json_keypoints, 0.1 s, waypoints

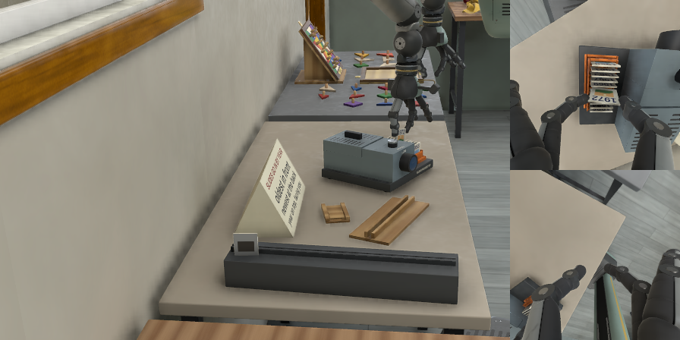R 350 -412 192, 0 0 -100, -72 -70 0, 27, tips 0 -23 145, 23 99 132, 0 21 147, -23 103 129. L 341 -49 115, 1 9 -100, 28 96 9, 44, tips 0 45 145, 23 -103 128, 0 -16 146, -23 -103 128. Base. Camera -138 1845 702, 42 -84 -34, -90 -43 -6
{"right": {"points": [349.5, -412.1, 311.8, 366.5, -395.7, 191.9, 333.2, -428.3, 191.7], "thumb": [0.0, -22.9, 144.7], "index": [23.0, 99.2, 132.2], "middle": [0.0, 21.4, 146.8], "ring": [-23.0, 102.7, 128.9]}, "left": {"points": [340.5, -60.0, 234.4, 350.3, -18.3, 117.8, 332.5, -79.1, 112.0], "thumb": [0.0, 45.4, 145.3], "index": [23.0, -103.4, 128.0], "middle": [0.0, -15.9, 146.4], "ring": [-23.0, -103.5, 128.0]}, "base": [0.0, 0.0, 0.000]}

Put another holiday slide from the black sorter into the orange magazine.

{"right": {"points": [349.7, -412.3, 311.8, 366.8, -395.3, 192.0, 333.2, -428.2, 191.7], "thumb": [0.0, -23.0, 144.6], "index": [23.0, 100.8, 130.3], "middle": [0.0, 22.3, 146.7]}, "left": {"points": [339.4, -61.9, 223.5, 347.2, -27.4, 106.2, 333.6, -74.0, 101.8], "thumb": [0.0, 38.4, 145.2], "index": [23.0, -103.9, 127.9], "middle": [0.0, -8.2, 144.3], "ring": [-23.0, -103.5, 127.9]}, "base": [-0.2, -0.5, 0.000]}
